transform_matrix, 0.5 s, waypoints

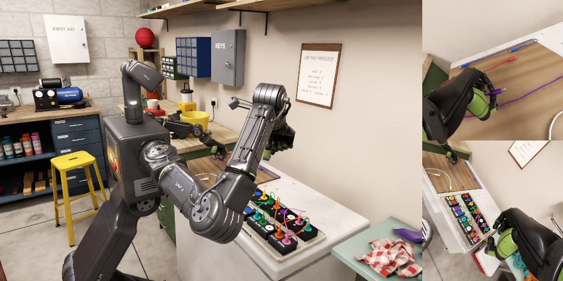R 302 -401 368, 0 0 -100, 87 49 0, 12, tips 18 28 107, 17 66 108, 6 44 74, -10 40 66, -21 39 60. L 558 266 40, -1 -40 -92, -100 3 1, 0, tips 18 -34 106, 19 -56 108, 7 -44 67, -9 -40 59, -21 -40 54. Base. Camera -212 -937 686, 47 81 -34, 86 -50 0
right matrix: -0.494 0.870 -0.004 0.302 0.870 0.494 0.003 -0.401 0.005 -0.002 -1.000 0.368; gripper: 0.012; thumb: 0.018 0.028 0.107; index: 0.017 0.066 0.108; middle: 0.006 0.044 0.074; ring: -0.010 0.040 0.066; little: -0.021 0.039 0.060
left matrix: -0.021 -1.000 -0.015 0.558 -0.917 0.026 -0.399 0.266 0.399 0.005 -0.917 0.040; gripper: 0.000; thumb: 0.018 -0.034 0.106; index: 0.019 -0.056 0.108; middle: 0.007 -0.044 0.067; ring: -0.009 -0.040 0.059; little: -0.021 -0.040 0.054
base: 0.000 0.000 0.000

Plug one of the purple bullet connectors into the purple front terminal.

right matrix: -0.494 0.870 -0.003 0.302 0.870 0.494 0.003 -0.401 0.004 -0.001 -1.000 0.368; thumb: 0.017 0.028 0.107; index: 0.018 0.066 0.108; middle: 0.006 0.043 0.074; ring: -0.010 0.040 0.065
left matrix: -0.068 -0.997 -0.019 0.559 -0.975 0.071 -0.209 0.265 0.210 0.004 -0.978 0.135; thumb: 0.019 -0.042 0.102; index: 0.021 -0.048 0.104; middle: 0.007 -0.044 0.063; ring: -0.010 -0.041 0.057; little: -0.021 -0.041 0.051
